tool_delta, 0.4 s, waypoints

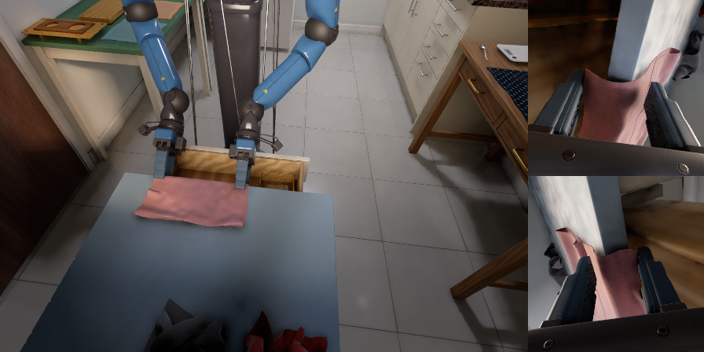R -265 613 515, -9 50 -86, 6 86 50, 42. L -45 618 486, -10 50 -86, -5 -87 -50, 60. Base. Camera 727, 2 76 65, 100 -3 0

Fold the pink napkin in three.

R500499495500500500488 L500498490500500500488 B500500500
